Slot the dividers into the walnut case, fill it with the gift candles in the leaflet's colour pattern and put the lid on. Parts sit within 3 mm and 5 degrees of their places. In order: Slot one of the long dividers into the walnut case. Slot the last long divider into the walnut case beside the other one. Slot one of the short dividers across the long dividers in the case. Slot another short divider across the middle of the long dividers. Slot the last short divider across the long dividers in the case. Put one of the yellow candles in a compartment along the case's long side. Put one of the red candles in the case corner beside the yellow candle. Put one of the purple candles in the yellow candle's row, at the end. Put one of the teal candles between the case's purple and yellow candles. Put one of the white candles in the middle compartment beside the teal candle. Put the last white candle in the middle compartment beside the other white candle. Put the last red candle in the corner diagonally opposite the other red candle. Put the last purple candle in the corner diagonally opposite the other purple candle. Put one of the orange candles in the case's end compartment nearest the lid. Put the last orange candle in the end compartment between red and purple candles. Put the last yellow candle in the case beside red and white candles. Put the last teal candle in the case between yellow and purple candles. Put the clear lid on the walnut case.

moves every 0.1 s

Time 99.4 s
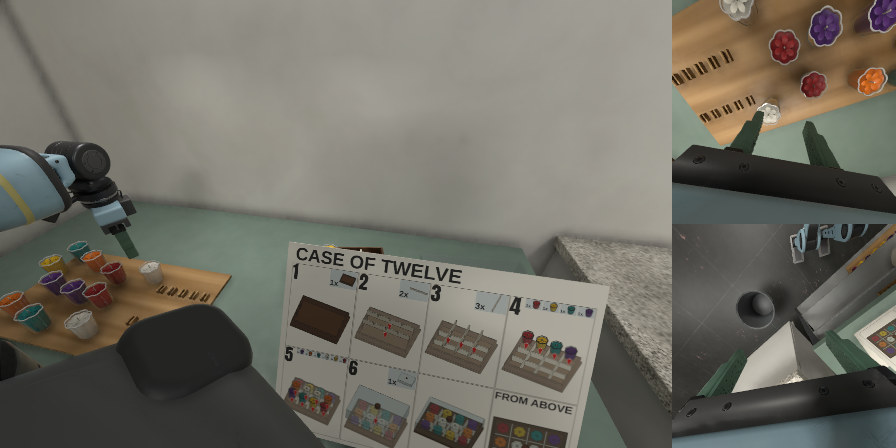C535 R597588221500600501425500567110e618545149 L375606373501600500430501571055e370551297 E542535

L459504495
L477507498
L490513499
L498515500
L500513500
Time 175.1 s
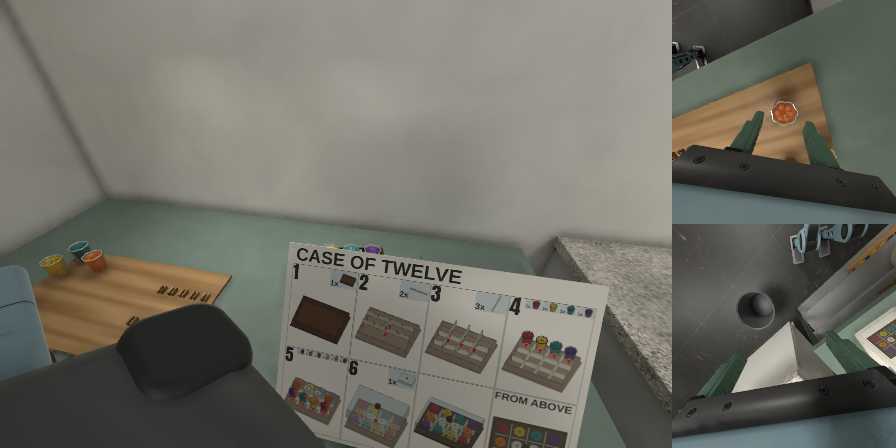C535 R597588221500600500425500567110e618545149 L326611347501600500430500572055e366542283 E542535

L500512501
L500508500
L500504500
L500502500
hold
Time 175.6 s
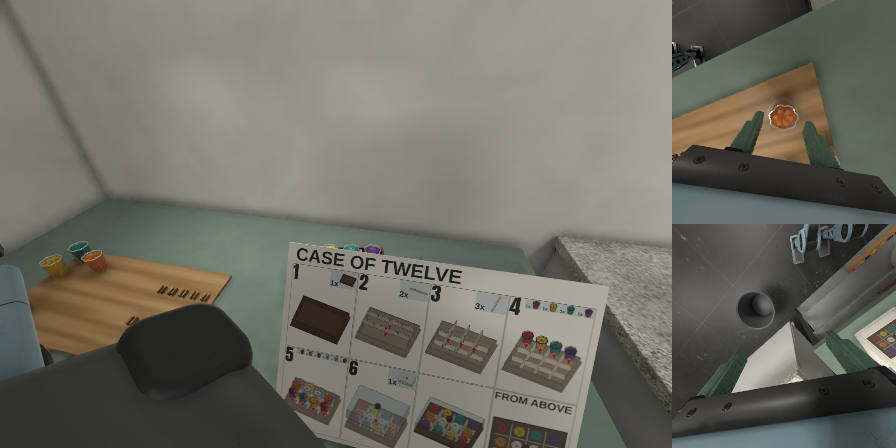C535 R597588221500600500425500567110e618545149 L326614347500600500430500572055e366544284 E542535

hold
L501507500
L502514500
L501515500500499500500
L500512500
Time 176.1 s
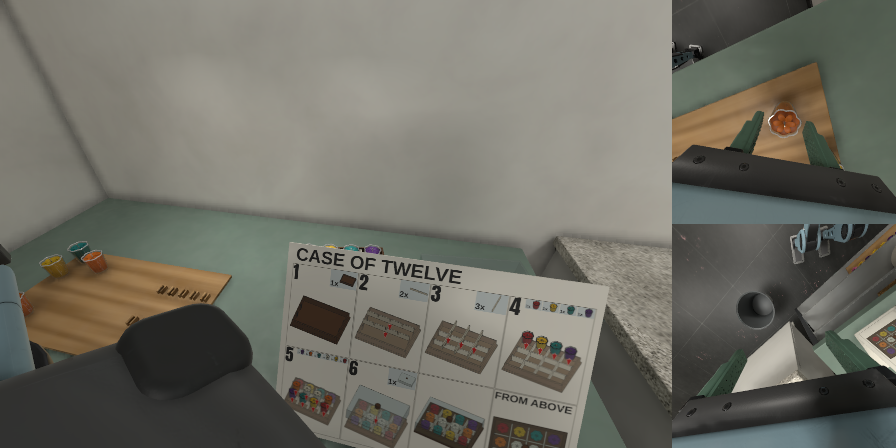C535 R597588221500600500425500567110e619545149 L326619347500600500430500571055e366545284 E542535

L500507500
L500503500
L500501500
hold
hold
L500500500500500500480
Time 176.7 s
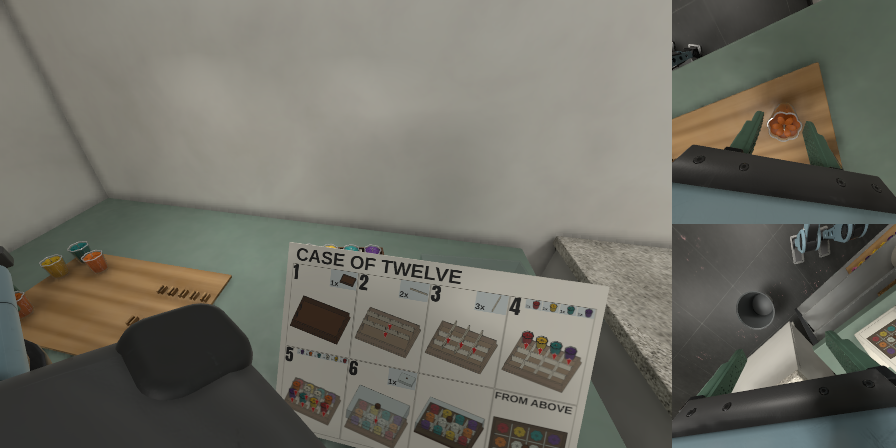C535 R597588221500600500425500567110e619545149 L326621347500600500430500571055e366546284 E542535

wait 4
L500500500500500500492
hold
hold
L500487500
L501472500
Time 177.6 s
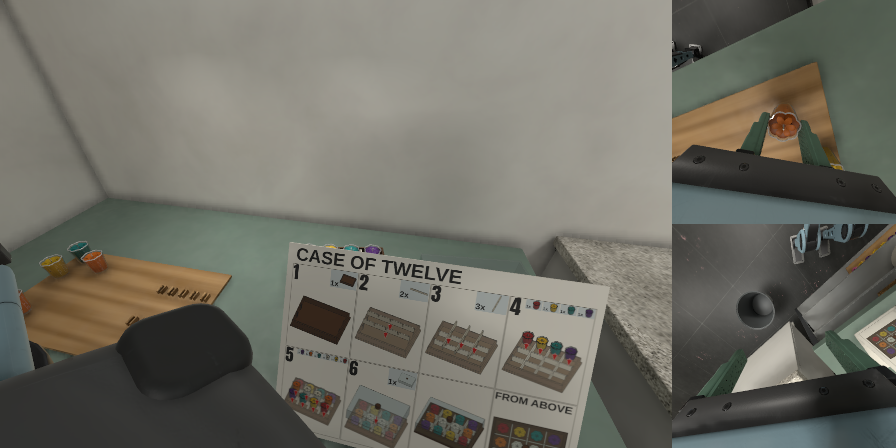C535 R597588221500600500425500567110e619545149 L326617347500600500430500571040e366546284 E542535

L506458500
L515453502
L535468504
L555488507
L564499509
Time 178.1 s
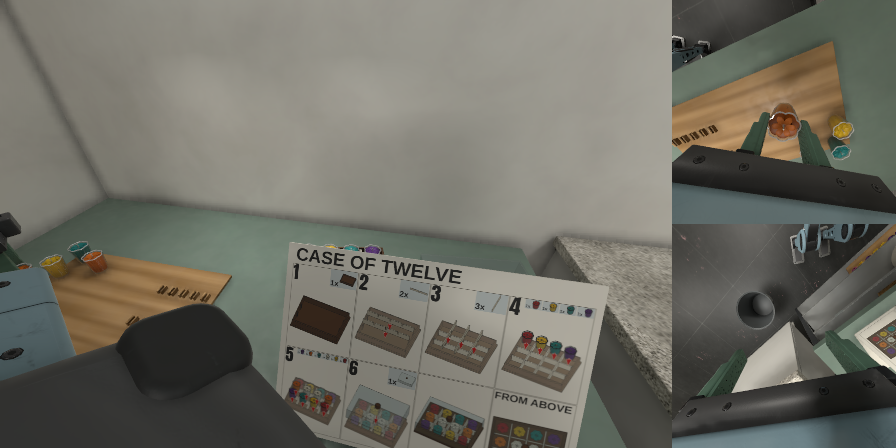C535 R597588221500600500425500567110e619545149 L344601350499600500430499571040e366535277 E542535

L566500509
L566500508
L566500508
L566501509e503499511
L566501509e503502516
